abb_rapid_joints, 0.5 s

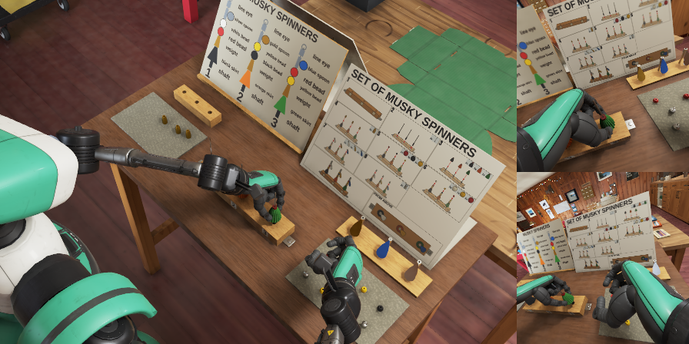R joints 61 88 -77 110 -44 17 -173, 490 -264 154, 12 81 -58, 99 -15 1, 11, tips 18 28 106, 18 65 107, 6 43 74, -10 40 66, -22 39 60. L joints 54 13 -65 93 21 -74 79, 522 -98 76, 3 -35 -94, -100 -8 0, 12, tips 15 -28 124, 15 -64 126, 6 -45 63, -10 -42 56, -22 -42 51. Torso joints 311. Base. Camera -10 -590 1181, 42 43 -80, 72 -69 1
T_ROB_R: MoveAbsJ [61.5,88.0,-77.4,110.3,-44.4,16.9,-173.0], vmax, fine, tool0;
T_ROB_R: g_MoveTo 11.1;
T_ROB_R: Set_thumb [17.5,28.1,106.1];
T_ROB_R: Set_index [17.5,65.1,107.5];
T_ROB_R: Set_middle [6.1,43.4,74.4];
T_ROB_R: Set_ring [-10.0,40.2,66.0];
T_ROB_R: Set_little [-21.5,39.1,59.6];
T_ROB_L: MoveAbsJ [54.0,13.4,-65.0,92.9,21.5,-73.7,78.9], vmax, fine, tool0;
T_ROB_L: g_MoveTo 11.5;
T_ROB_L: Set_thumb [15.0,-27.8,124.4];
T_ROB_L: Set_index [15.1,-64.0,125.6];
T_ROB_L: Set_middle [6.3,-44.7,62.5];
T_ROB_L: Set_ring [-9.8,-42.0,56.2];
T_ROB_L: Set_little [-21.9,-42.0,51.0];
Set_torso [311.5];
Set_base [0.0,0.0,0.0];

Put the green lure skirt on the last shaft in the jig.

T_ROB_R: g_MoveTo 10.9;
T_ROB_R: Set_thumb [17.5,28.0,106.1];
T_ROB_R: Set_index [17.5,64.3,107.5];
T_ROB_R: Set_middle [6.0,43.5,74.6];
T_ROB_R: Set_ring [-10.1,40.5,66.6];
T_ROB_R: Set_little [-20.9,39.1,60.3];
T_ROB_L: MoveAbsJ [52.8,13.3,-65.6,91.7,20.2,-71.8,79.2], vmax, fine, tool0;
T_ROB_L: g_MoveTo 13.8;
T_ROB_L: Set_thumb [14.8,-25.6,124.3];
T_ROB_L: Set_index [15.0,-66.1,125.5];
T_ROB_L: Set_middle [6.2,-44.7,62.5];
T_ROB_L: Set_ring [-9.9,-42.2,56.1];
T_ROB_L: Set_little [-21.6,-42.1,50.8];
Set_base [0.0,0.1,0.0];
